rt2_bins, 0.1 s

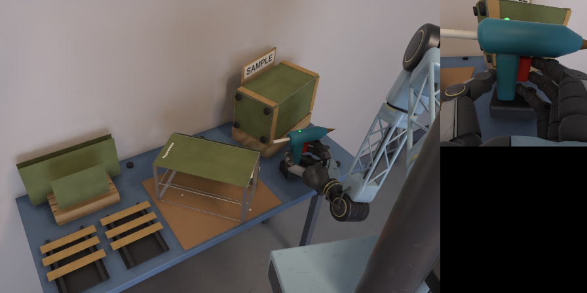R 689 -49 96, 98 17 -8, 17 -98 -1, 55, tips 0 -42 176, 30 37 178, 0 36 178, -30 14 178. Base. Camera -243 426 986, 74 -16 -65, -19 -98 3

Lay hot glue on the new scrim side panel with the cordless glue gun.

0 128 128 127 128 128 128 166 128 125 127 128 130 128 128 130 128 128 131 129 128 128 128
